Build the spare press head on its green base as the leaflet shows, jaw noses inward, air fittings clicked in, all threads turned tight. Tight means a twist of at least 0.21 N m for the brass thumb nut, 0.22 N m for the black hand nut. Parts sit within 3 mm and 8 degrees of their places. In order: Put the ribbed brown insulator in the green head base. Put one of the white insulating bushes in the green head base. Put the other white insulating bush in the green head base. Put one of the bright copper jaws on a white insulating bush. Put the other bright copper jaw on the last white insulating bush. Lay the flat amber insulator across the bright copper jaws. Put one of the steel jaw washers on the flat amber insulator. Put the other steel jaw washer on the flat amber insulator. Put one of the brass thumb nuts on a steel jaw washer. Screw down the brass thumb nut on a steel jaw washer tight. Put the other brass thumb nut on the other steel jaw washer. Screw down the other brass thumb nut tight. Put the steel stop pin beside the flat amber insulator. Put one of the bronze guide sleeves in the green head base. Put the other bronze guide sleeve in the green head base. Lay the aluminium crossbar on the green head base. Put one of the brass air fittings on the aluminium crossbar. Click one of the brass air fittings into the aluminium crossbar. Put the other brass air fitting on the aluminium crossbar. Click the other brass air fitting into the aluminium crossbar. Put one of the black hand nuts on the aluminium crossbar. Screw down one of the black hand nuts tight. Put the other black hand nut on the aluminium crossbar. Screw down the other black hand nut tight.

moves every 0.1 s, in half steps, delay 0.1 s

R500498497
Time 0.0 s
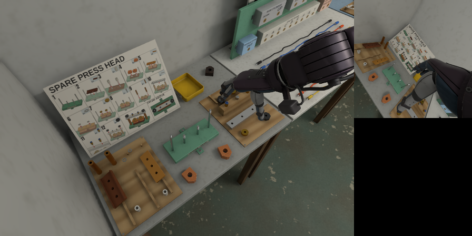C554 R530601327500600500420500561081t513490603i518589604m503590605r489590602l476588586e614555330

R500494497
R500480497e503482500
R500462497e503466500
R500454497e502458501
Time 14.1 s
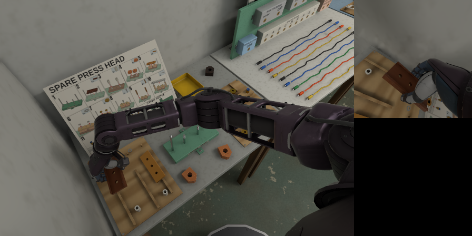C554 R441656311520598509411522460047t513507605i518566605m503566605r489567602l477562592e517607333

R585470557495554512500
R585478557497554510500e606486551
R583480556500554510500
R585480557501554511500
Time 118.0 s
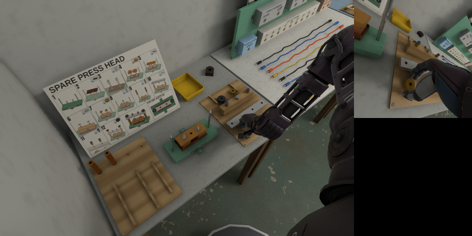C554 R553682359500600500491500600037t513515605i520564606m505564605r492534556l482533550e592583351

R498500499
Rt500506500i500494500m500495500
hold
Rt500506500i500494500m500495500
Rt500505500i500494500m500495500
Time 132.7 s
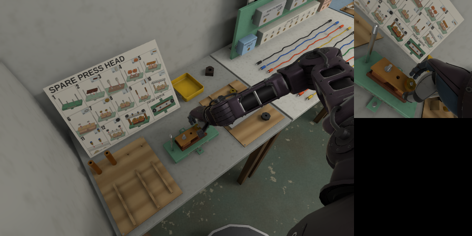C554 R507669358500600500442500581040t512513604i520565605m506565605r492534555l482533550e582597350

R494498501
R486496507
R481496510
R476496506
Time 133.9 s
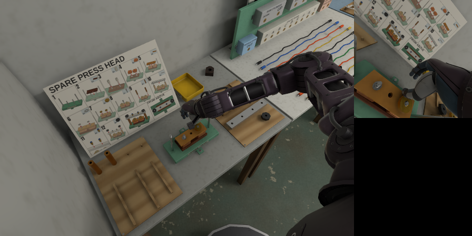C554 R501668365500600500442500581034t515519604i520565605m506565605r492534555l482533550e578599351

R524500499t496499500
R523500491t497496500
R518500484t498494501
R512500476t500492501
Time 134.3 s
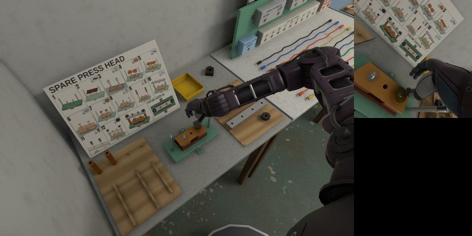C554 R506668366500600500442500581029t510523603i520565605m506565605r492534555l482533550e581596351

R504500470t501489502
R499500463t504488502
R498500462t507488502
R500502472t510492501
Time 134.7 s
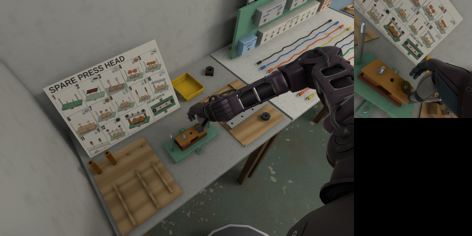C554 R507668361500600500442500581039t506514604i520565605m506565605r492534555l482533550e582596351

R503504484500478500500t506498500
R502502494500442500500t501503500
R503500497500416500500t499504500
R503500497498406499500t499504500
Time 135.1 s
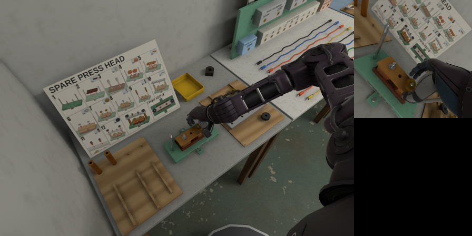C554 R507669358500600500423500564041t514511605i520565605m506565605r492534555l482533550e584594351

R501498498500416500500
R497496500500436503500
R498498499499450502500
R500498500500454500500
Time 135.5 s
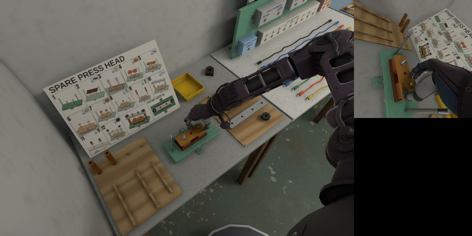C554 R508669357500600500401500516039t513514605i520565605m505565605r492534555l482533550e585587353

R500498500500454500500
R500498497500454500500
R498498496500452500500
R498498496500452500500
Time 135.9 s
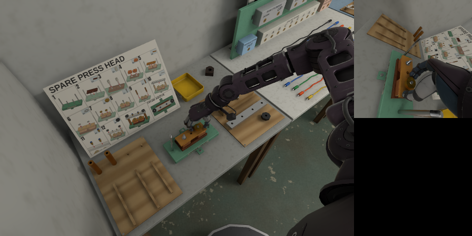C554 R508669358500600500401500484039t513514605i520565605m505565605r492534555l482533550e583586353

R498500496500440500500
R501500496500422500500e465526502
R500498497499432502500
R497496497499464502500
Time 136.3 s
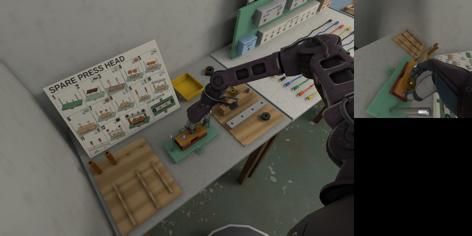C554 R508669358500600500419500442039t513514605i520565605m505565605r492534555l482533550e579590354

hold
hold
hold
hold
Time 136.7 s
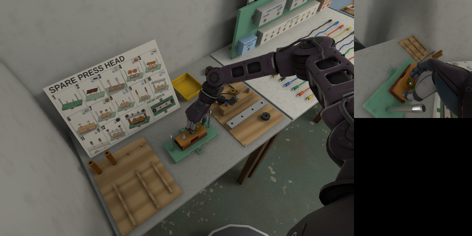C554 R508669357500600499424499435039t513514605i520565605m505565605r492534555l482533550e576591354

Rt499505500i500495500m500495500
hold
Rt500506500i500494500m500495500
Rt500505500i500494500m500495500
Rt500505500i500494500m500495500
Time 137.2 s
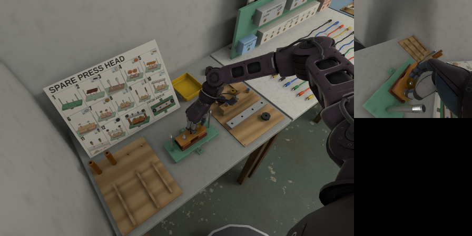C554 R508669357500600500424500435029t512518605i520560606m505560605r492534555l482533550e576591354

Rt500503500i500494500m500495500
Rt500502499i500499499m499500500
Rt501512496i499494498m500496498r500500499l501500499
Rt502523492i498490496m500491496r500500498l501500498
Rt503529489i498486496m500487495r500500497
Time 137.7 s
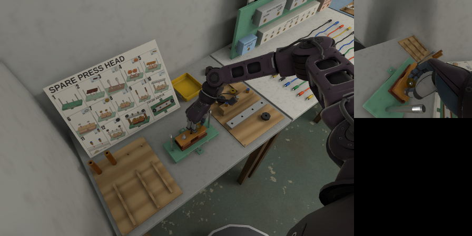C554 R508669357500600500424500435022t513521605i520556605m505556605r492534555l482533550e576591354

R500498497500504500500i498485495l501500498
R500498497500522500500r500500498l501500498
R500498497500544500500m499489495r500500498
R500498497503556500500r500500498l500500498
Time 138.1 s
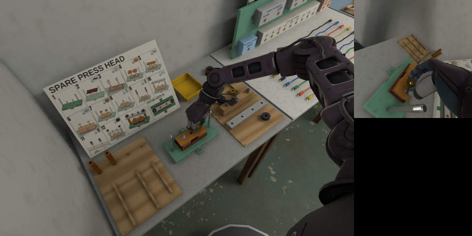C554 R508669358500600499420500440019t512523604i520555605m506555605r492534552l483533547e577591354

R498500499503560500500
R498500499500556500500t505527489r500500498l500500498
R498498499500554500500
R498498499500546500500
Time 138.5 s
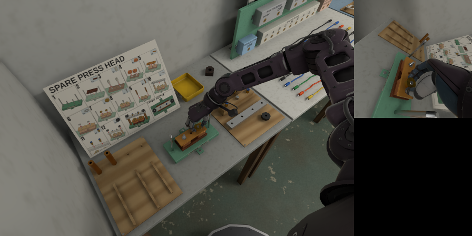C554 R508669358500600500403500476019t511523604i520555605m505555604r492533550l482533545e582586354

R498498499499538502500t506527489r500501498l500501499
R498498499499532502500
R497498497500530500500
R497498497500530500500
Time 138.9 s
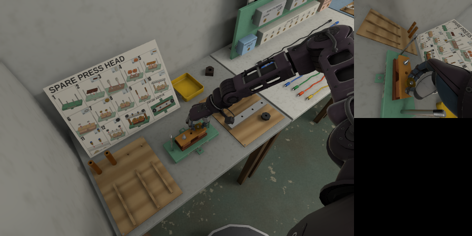C554 R508669358500600500400500504019t511523604i520555605m505554604r492534548l482534544e584585353

R497498497500532500500
R497498497500532500500r499501499l500501499
R498498499500532500500
R498498499500530500500
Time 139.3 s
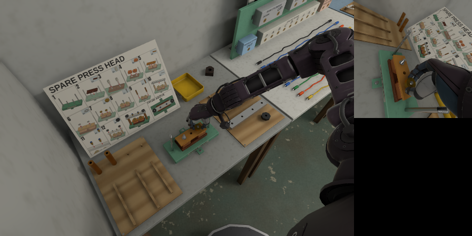C554 R508669358500600500403500525019t511523604i520555605m505555604r492534548l482534543e585586353

R497498500500530500500
R497498500500532500500
R497498500502532501500
R497498500501532498500t508527489r500501500
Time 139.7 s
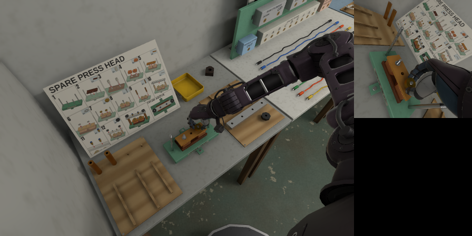C554 R508669358500600499411500545019t510523604i520554605m505554604r491535547l482535543e585588352

R497498500501532498500
R497498500500530500500
R497498500500530500500
R497498500500530500500
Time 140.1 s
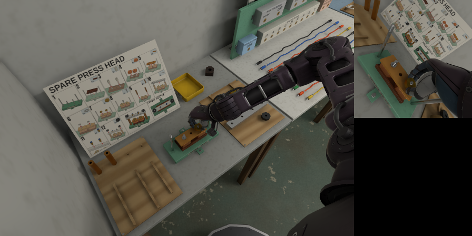C554 R508669358499600500422500563019t510523604i520554605m505554604r491536547l482535543e584591352

R497498500501532498500t510528489e487514500
R497498500501532498500
R497498500500532500500
R497498500500526500500
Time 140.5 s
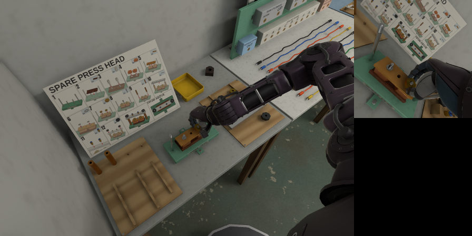C554 R508669358500600500438500578018t509523604i520554605m505555604r491536547l482535543e582594352

R497498500500518500500
R499498502501512498500t513528488
R499498502501512498500
R497498500498512499500
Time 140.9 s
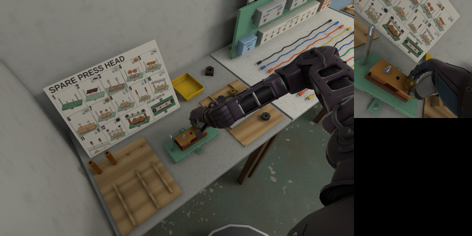C554 R508669358499600500449499586018t508523604i520553605m505554604r491536547l482535543e580597351

R497498500498512499500
R497498500500510500500t515528488i497486495
R497498500501510498500
R497498500501512498500
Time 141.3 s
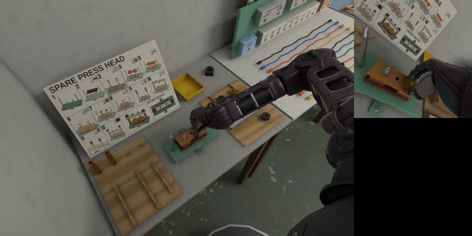C554 R508669358499600500455500589018t508523604i520553605m505554604r491536547l482535543e579598351

R497498500500512500500
R497498500500512500500
R497498500500512500500t516529488
R498500499500498500500
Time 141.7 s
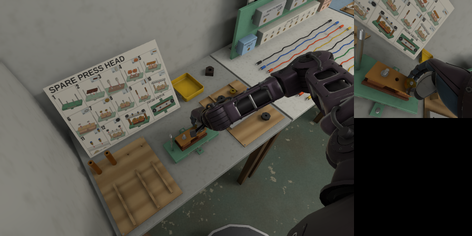C554 R508669358499600500462500592018t509523604i520553605m505554604r491536547l482535543e578599350

hold
Rt517529487
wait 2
R498500499500500500500
hold
